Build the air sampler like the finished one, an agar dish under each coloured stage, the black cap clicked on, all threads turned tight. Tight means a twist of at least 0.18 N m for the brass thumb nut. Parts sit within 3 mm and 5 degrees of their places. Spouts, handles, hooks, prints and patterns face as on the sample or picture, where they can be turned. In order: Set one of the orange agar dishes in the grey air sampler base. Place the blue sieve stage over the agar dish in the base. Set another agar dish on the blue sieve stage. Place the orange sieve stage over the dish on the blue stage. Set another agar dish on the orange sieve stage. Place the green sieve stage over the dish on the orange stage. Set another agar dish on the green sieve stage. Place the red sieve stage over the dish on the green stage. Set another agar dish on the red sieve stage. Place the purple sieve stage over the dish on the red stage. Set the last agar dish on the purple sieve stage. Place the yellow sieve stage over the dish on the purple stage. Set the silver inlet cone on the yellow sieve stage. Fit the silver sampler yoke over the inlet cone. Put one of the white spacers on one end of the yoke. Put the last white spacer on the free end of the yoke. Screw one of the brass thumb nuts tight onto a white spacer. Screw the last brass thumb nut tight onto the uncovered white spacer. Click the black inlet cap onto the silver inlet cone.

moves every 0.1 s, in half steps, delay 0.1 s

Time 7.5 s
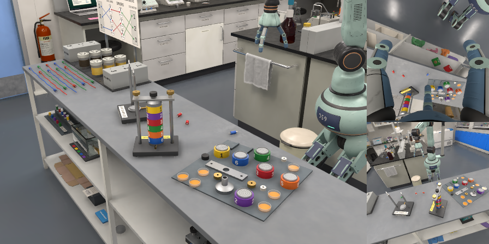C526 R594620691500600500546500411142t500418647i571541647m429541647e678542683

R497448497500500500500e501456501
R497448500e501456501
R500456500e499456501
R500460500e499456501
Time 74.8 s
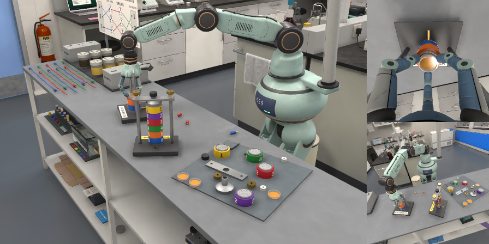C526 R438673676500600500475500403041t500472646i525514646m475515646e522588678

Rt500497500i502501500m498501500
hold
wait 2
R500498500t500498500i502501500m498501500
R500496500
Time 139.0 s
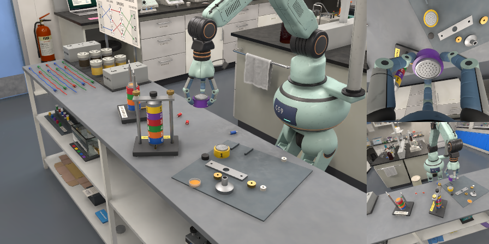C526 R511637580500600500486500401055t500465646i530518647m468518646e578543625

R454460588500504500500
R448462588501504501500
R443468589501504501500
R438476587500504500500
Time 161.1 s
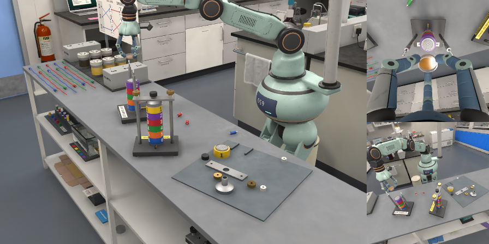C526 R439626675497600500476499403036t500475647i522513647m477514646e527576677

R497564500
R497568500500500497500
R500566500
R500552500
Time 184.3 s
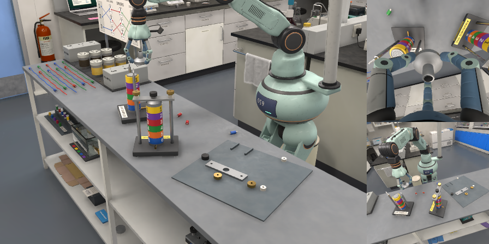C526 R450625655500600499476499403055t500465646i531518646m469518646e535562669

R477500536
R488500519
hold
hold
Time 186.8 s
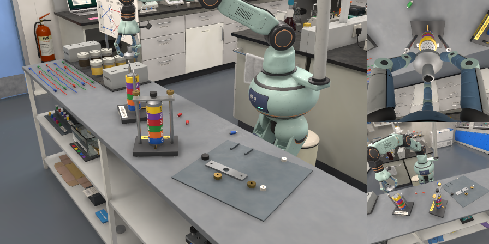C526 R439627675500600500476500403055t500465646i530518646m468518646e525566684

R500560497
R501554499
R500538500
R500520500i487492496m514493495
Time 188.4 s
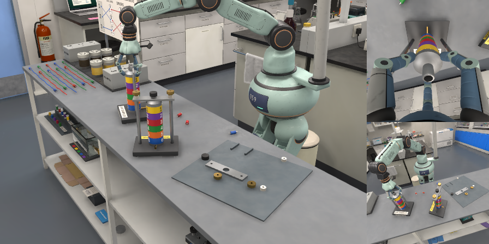C526 R439647675500600498476498403055t500465646i531517646m469518646e524569684

hold
Rm512492496
Rt500502501i494497500m506496500
Rt500485504i508505503m490506504
Rt500469504i527516504m473516504
Rt500459499i534520500m467520500
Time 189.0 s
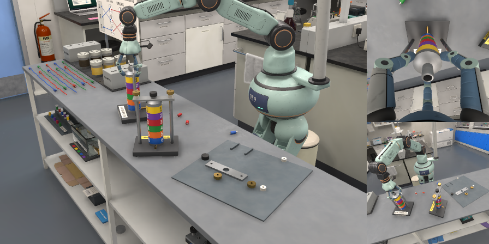C526 R439647675500600498476498403067t500456649i534519649m464520649e524569684

Rt500469497i527516498m470518497
Rt500484496i518511495
hold
Rt500497499i505503498
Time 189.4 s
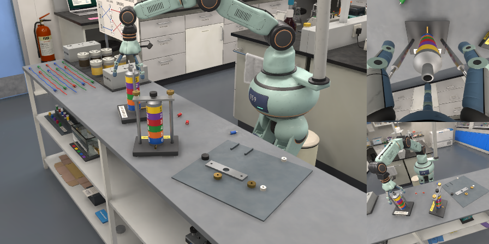C526 R439647676500600498476498403142t500420647i567539648m431540647e524569684

hold
Rt500499500
R500498500t500506500i495497500m505497499
R500484500503500500500t500513500i489494500m510494499
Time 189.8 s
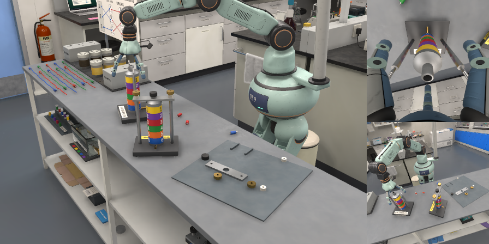C526 R439647676500600498476498403142t500419647i569540647m431540647e524569684

R500466500i490494500
R501448499503500500500t500509500i490494500m509495500
R501442499501500499500t500506500i490494500m510494500
R503454494t500505500i490494500m511494500
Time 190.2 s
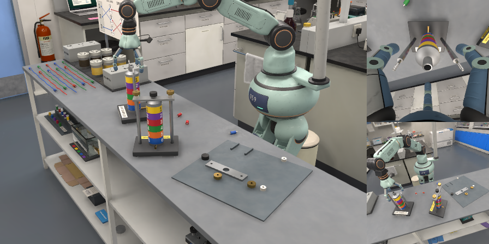C526 R439637675500600500476500403115t500433647i556532647m443533647e525567684

R508474488500502500500t500506500i490494500m510494500
R520490472500504500500t500507500i490494500m510494500
R534504455500506500500t500508500i490494500m510494500
R550512437500510500500t500508500i491495499m510494499
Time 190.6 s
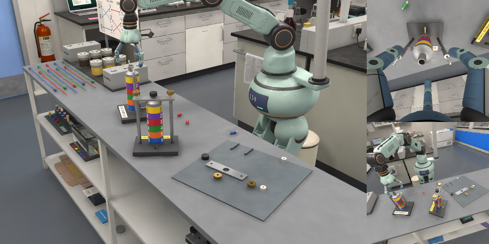C526 R443634670500600500473500404091t500441647i543525647m456525647e528562681

R562518424500512500500t500509500i496498500m504498500
R566520420500514500500t500509500i497498499m504498499
R569522420499516499500t500509499
R573526421499520499500t500500499i496498499m504498499
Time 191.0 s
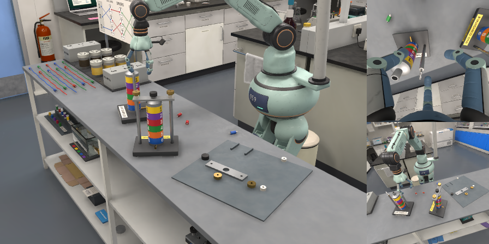C526 R457638652500600501463500407075t500452647i538522646m462522646e538552674

R578526425499522499500t500503500i492496499m507496499
R581526433499526499500t500502500i498499500m502499500
R584528439500532500500t500508500i494497499m506496499
R581530445500536500500t500503499i504502500m497502500
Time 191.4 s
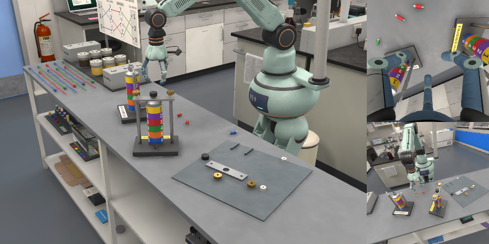C526 R475645637500600501444500417065t500456646i533519645m466520645e547545668

R577528449499538499500t500504500i498499500m502499500
R574528449499538499500t500499500i505503501m495503501
R569526446499536499500t500499500
R562526445499536499500
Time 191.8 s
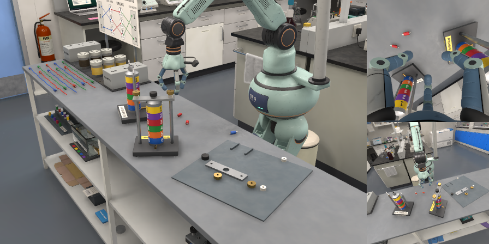C526 R491651626500600501423500436068t500458646i536521646m464521646e554541663

R554524444499538499500
R546522447499538499500
R539522449499538499500
R531522452500538500500
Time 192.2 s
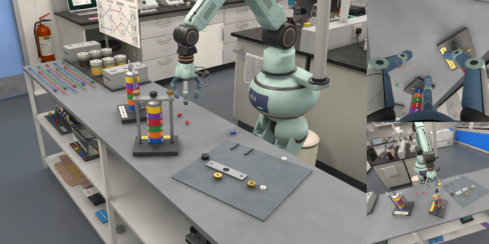C526 R502656614500600501408500460070t500457646i537522646m463522646e557542657

R528520452499538501500
R525520452497538500500
R525520452499536499500
R524520451500536500500
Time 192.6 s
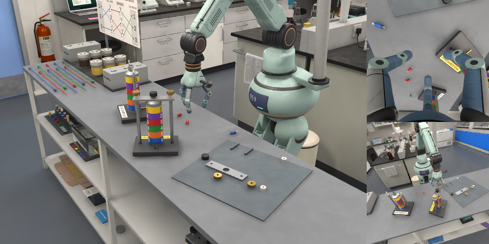C526 R508661604500600500401500488070t500457646i537522646m463522646e557545651

R523520448500538500500
R523522448499538499500
R525522447499538499500
R525522447499538501500
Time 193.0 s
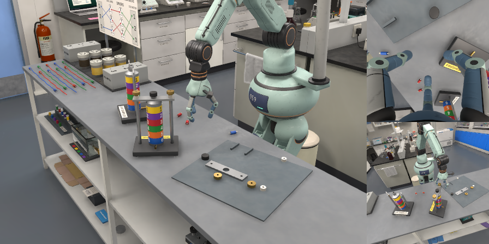C526 R513665592501600501401500517070t500457646i537522646m463522646e558550644

R526522445499538501500
R526522445499536499500
R523522448499536499500
R523522448499538501500
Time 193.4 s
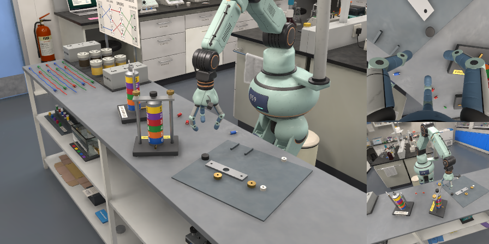C526 R518670580501600501410500544070t500457646i537522646m463522646e559556636

R525522447499538501500
R523524445499536499500
R523528445499536499500
R525530444500538500500
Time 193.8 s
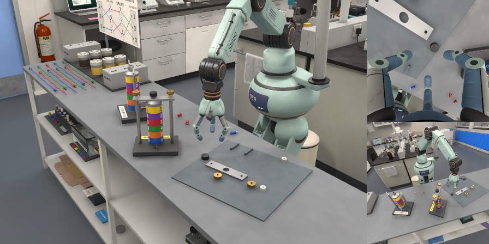C526 R523675568501600501426500567070t500457646i537522646m463522646e561564629

R528530444499538501500
R528532444499538501500
R525532444499536499500
R523532445499534499500
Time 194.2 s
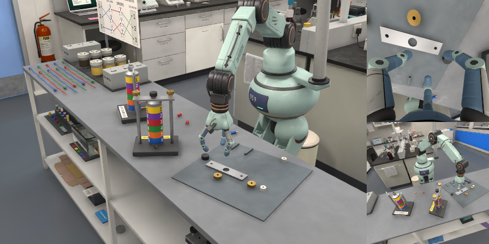C526 R529681557500600501445499584070t500457646i537522646m463522646e563571623

R521530454499530501500
R517524464499524501500
R512518475500516500500
R505510488
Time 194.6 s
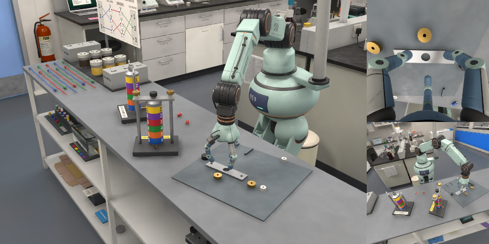C526 R533688548500600501465499594070t500457646i537522646m463522646e565583616

hold
hold
R499518499t500499501i501501501m499501501
R497534497
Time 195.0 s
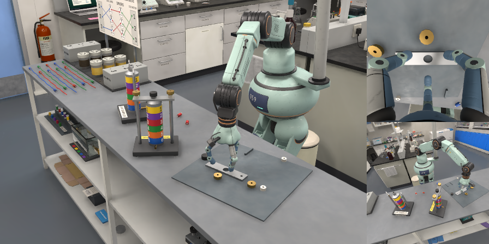C526 R533689547500600501465499594071t500457646i538522646m462522646e565585615

R497536497
R499524499497500500500
R499516501
R499508501
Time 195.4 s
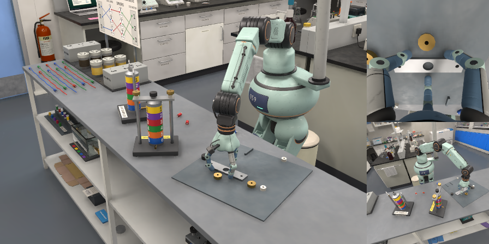C526 R533695547500600500465500594073t500456647i538523647m462523647e565589614

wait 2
R500504500t500503499i497498499m503498499
Rt500507499i492495499m508495499
Rt500511497i487492497m513492497
Rt500498499i501500499m499500499
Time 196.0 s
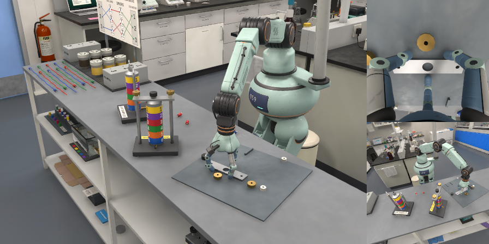C526 R533696547500600500465500594063t500460646i534520646m465520646e564589614

hold
Ri508505500m492505500
Rt500498500m494504500
R500502500t500502500i498499500m501499500
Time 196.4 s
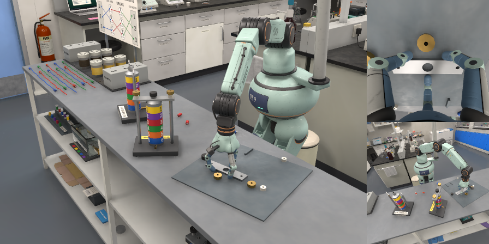C526 R533696547500600500465500594069t500457645i536521645m464521645e564589614

R500506500t500506499i492495499m508495499
Rt500510498i487492497m514492497
Rt500510497i487493496m514492496
hold
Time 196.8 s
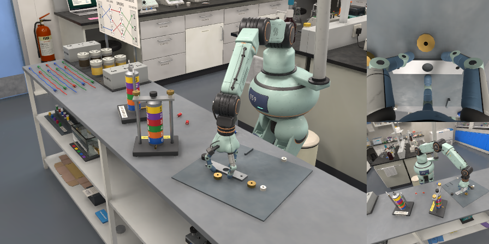C526 R533696547500600500465500594052t500465644i529516643m471517643e564589614

Rt500492500i509506501m492505501
R500502500t500490500i512509501m491505501
Rt500495500i505505500m496502500
R501506501t500505499i495497498m505497498
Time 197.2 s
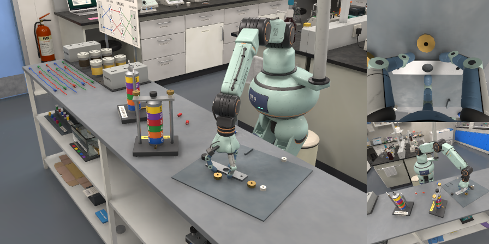C526 R533697547500600500465500594064t500459643i534520643m467519643e564589614

Rt500512497i487492496m511493496
Ri488493496m512493496
Rt500504497i495497497m505497497
Rt500496500i504504500m498501500
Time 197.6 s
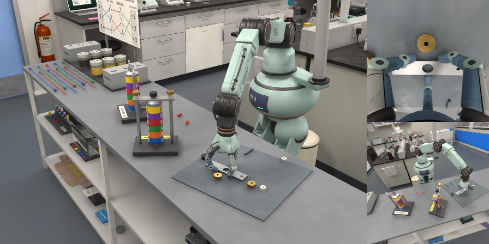C526 R533697547500600500465501594048t500467641i527513640m471516641e564589614

R499502499i505505501m497502500
Rt500496501i505505501
Rt500498500i502503500m498501500
R500502500t500502499i497499498m503499498
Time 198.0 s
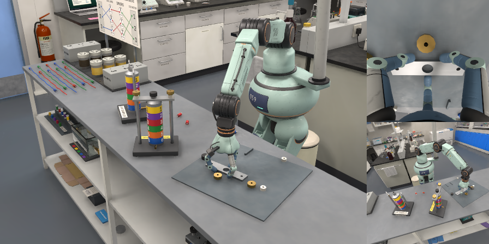C526 R533697547500600500465500594056t500464641i531517641m469518640e564590614

R500504500t500505498i493496497m506497497
R500506500t500504498i495497498m505497498
Rt500497499i504503500m496502500
Rt500495500i506504501
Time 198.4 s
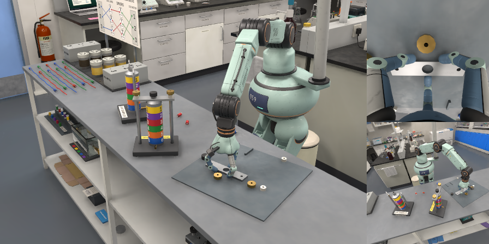C526 R533698547500600499465501594051t500466639i528515639m471517639e564590614

Ri506505501m495503501
Rt500498500i504503501m496502501
R500500500m496502502
Ri503502501m496502501
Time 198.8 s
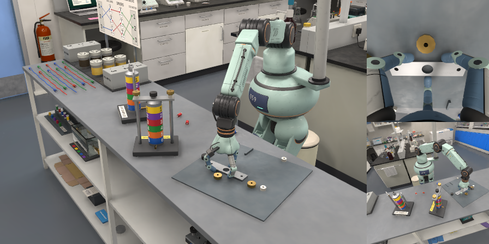C526 R533698547500600500465500594060t500462639i533519639m468519639e564590614

Rt500501500
Ri499500500
Ri499499500
Rm499501501
R500500500i499499500m500500501
R500498500t500499502i501500503m498501504
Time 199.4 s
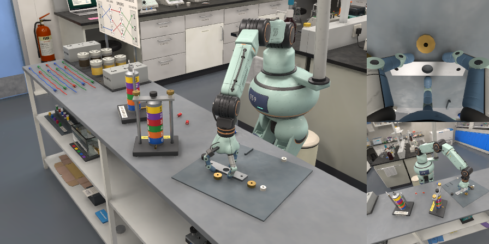C526 R533697547500600500465500594062t500462639i534520640m466520639e564590614

R500496500t500498503
R500496500t500497503m497502504
R500496500t500497504i502501503m496503505
R500494500t500498502i501501502
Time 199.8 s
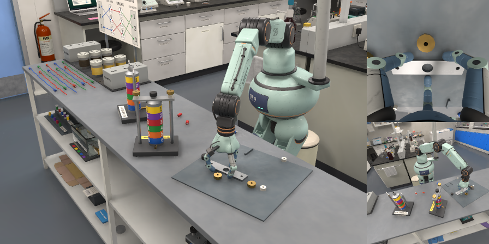C526 R533696547500600500465500594066t500459643i536520643m464521644e564589614

R500496500t500496504i503502504m494504506
R500496500m494503504
R500490500t500498502
R500482500m496502501
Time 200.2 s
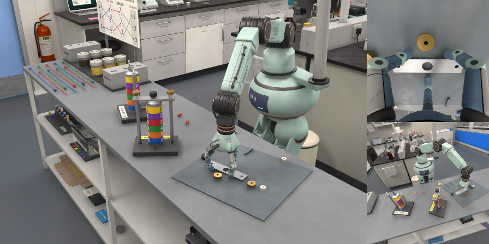C526 R533695547500600500465500594076t500455647i539522647m458524649e565588615

R499474504m501500499
R499472516t500502499i498499499m498501498
R497462530m502499498
R496452545t500501499m504498498
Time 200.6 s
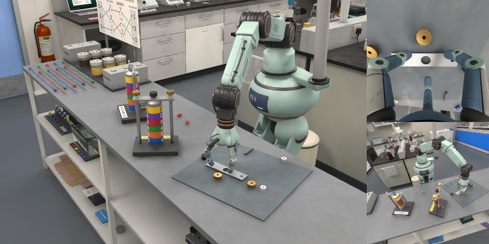C526 R532688550500600499465501594074t500457646i537522646m458524648e565580617

R496444543m504498499
R498440528t500501500i499499500m502499500
R501448501t500500501i500500499m502499499
R502460474t500500501
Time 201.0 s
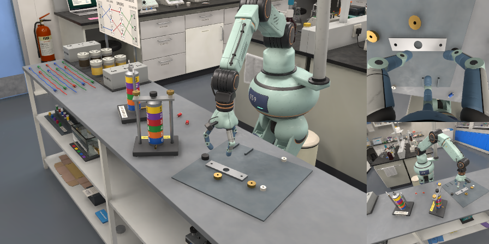C526 R532676556500600499465501594070t500457646i537521646m462522647e565568623

R503486456t500499500
R504518452i501500500
R504544463t500500499
R502562480500502500500
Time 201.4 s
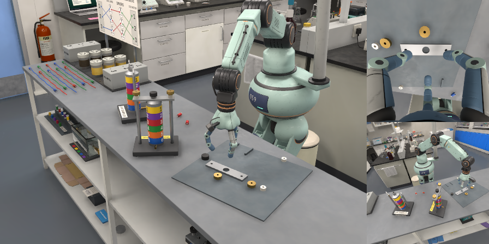C526 R533678547500600500465500594070t500457646i537521645m463522646e566578618

R500560494
R500546500
R499524501
hold
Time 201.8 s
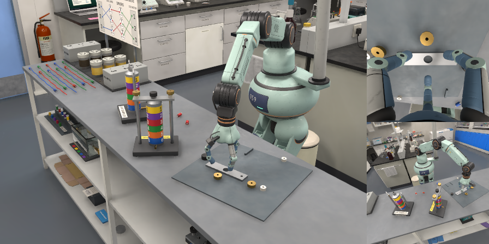C526 R533688546500600500466500594070t500457645i537521645m463522646e565584615

hold
hold
R501518501t500498501i501501501m498501500
R501536501
R501536501t500499501i501501501m499501501
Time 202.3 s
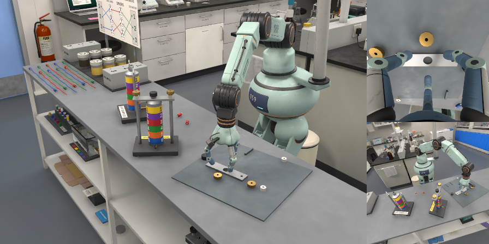C526 R533691547500600500466500594072t500456646i538522646m462522646e565586615

R500526500
R500516500
R500508500
R500506500
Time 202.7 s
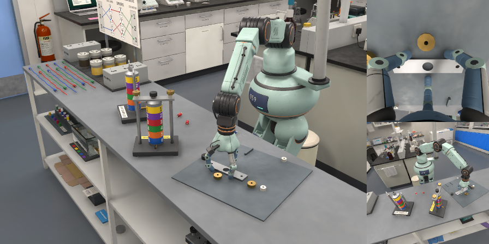C526 R533696547500600500466500594074t500456646i539522646m461523647e565589614

Rm500499500
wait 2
Rt500502499i498499499m502499499
Rm502498499
Ri498499499
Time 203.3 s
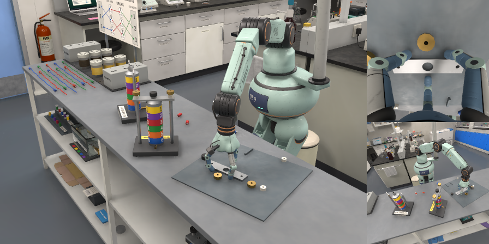C526 R533696547500600500466500594072t500457646i538522646m462522646e565589614

Rm502498499
Ri499500499
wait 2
R500504500t500502499i497498499m503498499
R500506500t500506498i492495498m508495498
Rt500510498i487492497m513493497
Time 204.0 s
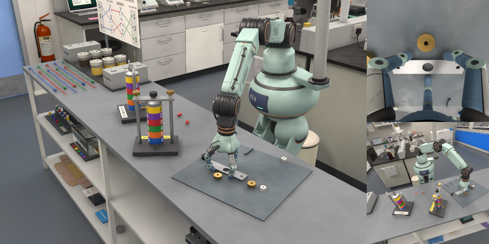C526 R533696547500600500466500594063t500460645i534520644m466519643e564589614

Rt500510497i489493496m512493496
R500504500t500505498i494497497m506497497
Rt500496500i504504501m497502500
Rt500496501
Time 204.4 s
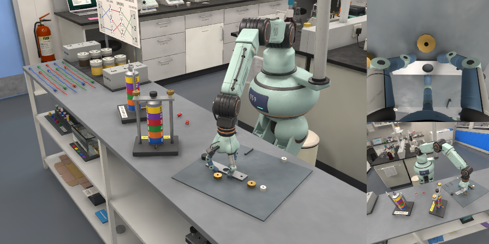C526 R533697547500600500466501594050t500466642i527514641m470517642e564589614

R500504500t500499500i500502500m502499499
R500506500t500505499i493497498m508496498
Rt500506498i492496497m509495497
Rt500506497i494497496m507496496
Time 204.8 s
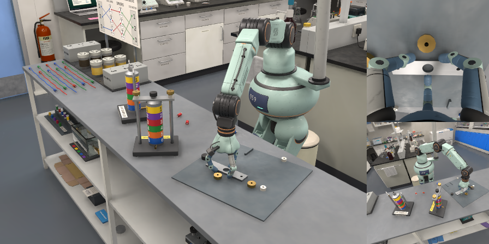C526 R533697547500600499466501594050t500466642i527514641m471517641e564590614

Rt500502498i497500498m505497497
Rt500500499i500502499m503499498
Rt500499500m502499499
R500504500t500503500i496500499m507496498
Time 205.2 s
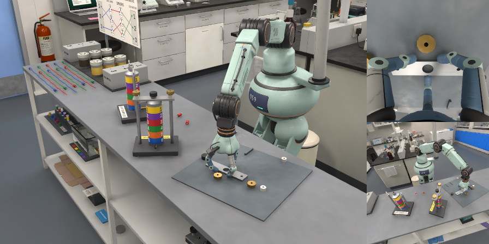C526 R533697547500600500466500594049t500466641i527514640m471517640e564590614

R500506500t500504499i494499498m508495497
Rt500504498i495499497m508495496
Rt500503497i497500497m506496496
Rt500501498i499502498m504498497
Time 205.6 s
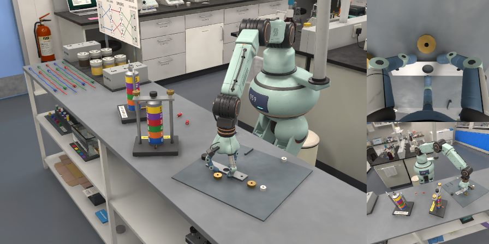C526 R533698547500600499466501594047t500467639i526513638m471517639e564590614

Rt500499500i501503500m502499499
hold
R500504500t500501500i498501500m505497499
R500506500t500501500i498501500m503498499
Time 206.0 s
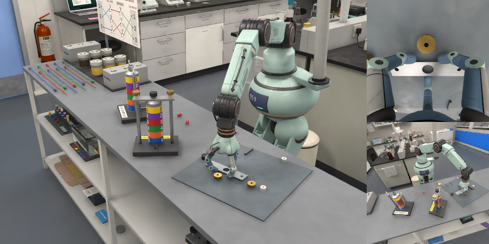C526 R533698547500600500466501594049t500466639i527514638m471517638e564590614

Rt500502498i499501498m503498497
Rt500500498i500502498m502498497
Ri501502499m501499498
Rt500499500
Ri500501500
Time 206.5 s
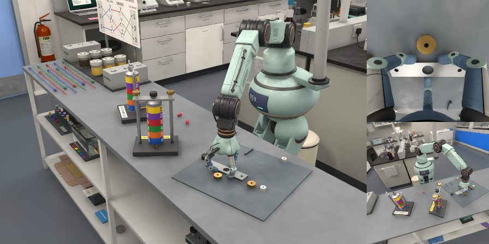C526 R533698547500600500466500594051t500466637i528515636m470517636e564591614

R500504500t500502500i497499499m504497499
R500506500m504498499
Rt500503499i497499498m504498498
Rt500502499i498500498
Rt500501499m503498498
Ri500502500m502499499
Ri499501500m503498499
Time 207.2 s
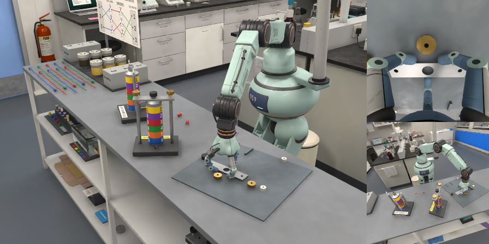C526 R533699547500600500466500594049t500467635i528514635m471517635e564591614

R500504500t500503499i495499498m506496498
R500506500t500505498i492497497m509495497
Ri493497497
Rt500505496i494498495m509495495
Rt500503497i496501497m507496497
Rt500502498i498502498m506497497
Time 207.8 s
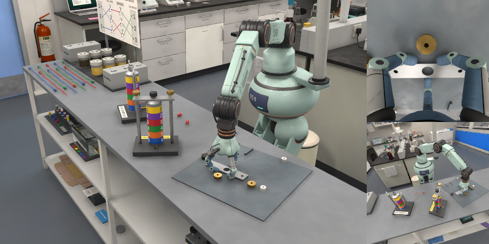C526 R533699547500600500466500594045t500469634i525511633m471517634e564591614

Rt500501499i498503499
Rt500502499i497502499m507496498
R499504499
Ri496502499
hold
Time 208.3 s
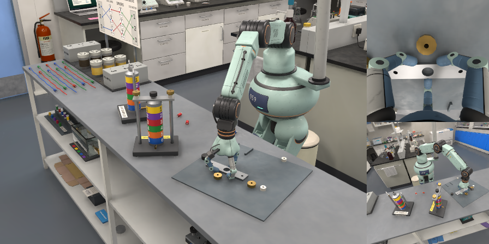C526 R533699547500600500466500594046t500469633i525512631m471517633e564592614

hold
Rt500504498i494501498m510494496
Rt500505498i492500498m511493496
Rm512493496
Rt500505498
